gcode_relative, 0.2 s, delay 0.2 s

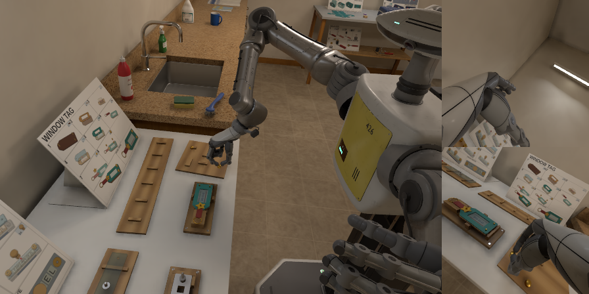R 474 -211 52, -1 17 -98, 100 6 0, 0, tips 18 40 123, 19 62 124, 7 47 73, -11 44 65. L 341 426 492, 80 -60 3, -55 -75 -37, 104, tips 9 10 133, 25 -112 135, 7 -113 135, -11 -113 131. Base. Camera 508 642 765, -3 -80 -59, -100 -1 6

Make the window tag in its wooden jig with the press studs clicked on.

T1 G91 G1 X15.6 Y44.3 Z6.8 A6.2 B0.3 C-1.7 S0.0
T2 G91 G1 X-0.2 Y0.5 Z-0.1
